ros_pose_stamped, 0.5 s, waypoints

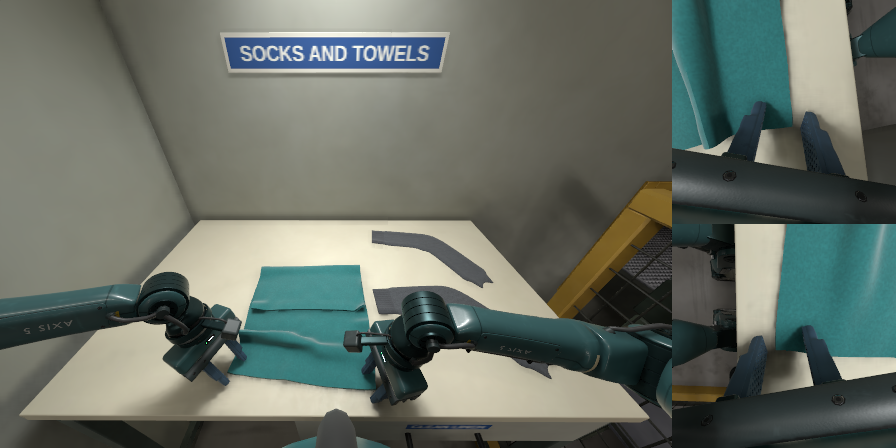R 303 -69 836, 0 28 -96, 96 26 7, 37. L 330 209 836, -5 -26 -96, -90 43 -7, 36. Base. Head 0 34. Camera 117 0 1323, 83 0 -56, 0 -100 0
right_pose: {position: {x: 0.3027, y: -0.0694, z: 0.8358}, orientation: {x: -0.600, y: -0.788, z: -0.109, w: 0.086}}
right_gripper: {position: 0.0365}
left_pose: {position: {x: 0.3300, y: 0.2094, z: 0.8357}, orientation: {x: 0.526, y: -0.840, z: 0.099, w: 0.093}}
left_gripper: {position: 0.0364}
base: {forward: 0.0000, left: 0.0000, turn_left: 0.000}
head: {pan: 0.002, tilt: 0.592}

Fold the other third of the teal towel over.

right_pose: {position: {x: 0.3138, y: -0.0666, z: 0.8317}, orientation: {x: -0.592, y: -0.791, z: -0.143, w: 0.061}}
right_gripper: {position: 0.0095}
left_pose: {position: {x: 0.3406, y: 0.2045, z: 0.8305}, orientation: {x: 0.518, y: -0.841, z: 0.137, w: 0.069}}
left_gripper: {position: 0.0075}
base: {forward: -0.0002, left: 0.0000, turn_left: 0.000}
head: {pan: 0.001, tilt: 0.593}
